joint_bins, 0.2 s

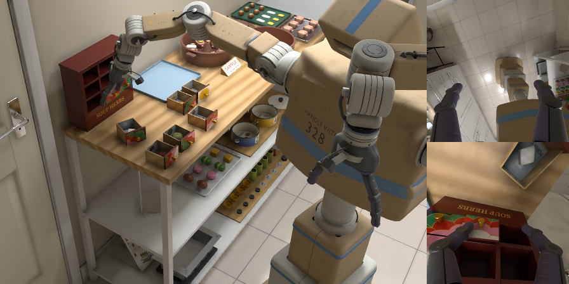R joints -14 99 -14 53 -51 11 37, 236 -833 120, 17 -34 -92, 89 45 0, 88, tips 0 -53 146, 0 52 147. L joints 162 -2 -146 76 -70 81 -127, 365 187 458, 0 0 -100, 0 -100 0, 126, tips 0 75 146, 0 -74 147. Torso joints 586. Base. Camera 1052 530 1158, -55 -56 -62, -73 68 4

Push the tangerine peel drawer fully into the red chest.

89 133 149 118 139 143 135 178 128 128 128 128 128 128 128 128 128 128 128 128 128 255 128 128 128 128 128 128 128 128 128 128
